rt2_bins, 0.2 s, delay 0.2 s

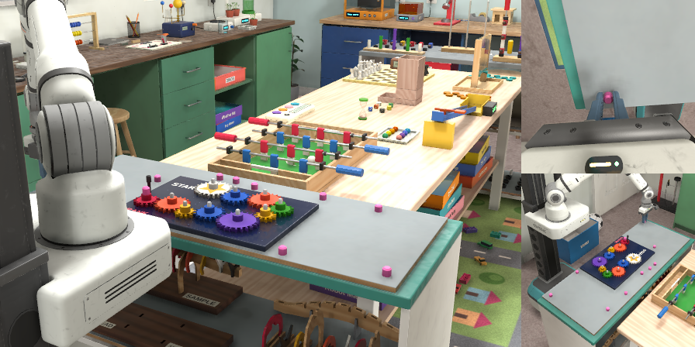R 429 478 41, 0 1 -100, 0 -100 -1, 17. Base. Camera -703 -770 637, 82 46 -34, 49 -87 0

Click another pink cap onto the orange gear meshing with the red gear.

0 133 98 149 128 128 128 255 128 128 128
